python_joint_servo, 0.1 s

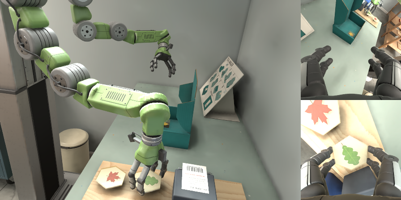R joints 19 12 31 51 38 -115 -41, 538 -356 863, 0 0 -100, 51 86 0, 81, tips 18 -50 147, 18 47 146, -18 48 146, -18 -49 146. L joints 38 6 71 14 105 -146 65, 505 313 1029, 13 -75 -64, -84 -43 33, 99, tips 19 58 147, 18 -58 147, -18 -58 147, -18 57 147. Torso joints 809. Base. Camera 591 -889 1381, -11 91 -41, 99 15 7
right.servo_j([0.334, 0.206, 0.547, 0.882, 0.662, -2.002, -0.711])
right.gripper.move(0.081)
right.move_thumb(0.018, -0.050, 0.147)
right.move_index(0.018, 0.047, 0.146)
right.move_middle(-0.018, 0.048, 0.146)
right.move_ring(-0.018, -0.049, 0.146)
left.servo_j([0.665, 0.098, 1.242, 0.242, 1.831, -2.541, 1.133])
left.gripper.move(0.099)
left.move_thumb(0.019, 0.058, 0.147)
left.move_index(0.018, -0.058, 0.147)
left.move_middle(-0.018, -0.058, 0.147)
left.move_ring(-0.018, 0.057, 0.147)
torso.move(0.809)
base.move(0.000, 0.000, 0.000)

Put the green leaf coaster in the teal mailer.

right.servo_j([0.294, 0.149, 0.648, 0.933, 0.743, -2.147, -0.624])
right.gripper.move(0.066)
right.move_thumb(0.018, -0.032, 0.146)
right.move_index(0.018, 0.020, 0.143)
right.move_middle(-0.018, 0.021, 0.144)
right.move_ring(-0.018, -0.021, 0.143)
left.servo_j([0.666, 0.098, 1.248, 0.238, 1.835, -2.545, 1.137])
left.gripper.move(0.100)
left.move_ring(-0.018, 0.057, 0.146)
torso.move(0.807)
